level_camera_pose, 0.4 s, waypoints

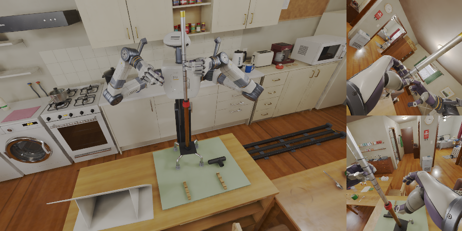R -83 315 727, 75 66 -8, 4 -17 -99, 75, tips 15 2 124, 24 92 125, 6 92 125, -10 40 66, -22 39 60. L 38 247 726, -100 -4 -6, -6 9 99, 12, tips 18 -34 125, 21 -63 124, 5 -61 122, -9 -40 66, -22 -39 59. Base. Camera 927, -5 59 80, 100 8 0
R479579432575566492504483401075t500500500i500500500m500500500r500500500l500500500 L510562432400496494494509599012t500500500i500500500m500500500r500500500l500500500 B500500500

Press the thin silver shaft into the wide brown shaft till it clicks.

R484566427557581487514475404075 L510572432400496494494509599000t502465484i499516494m500514493
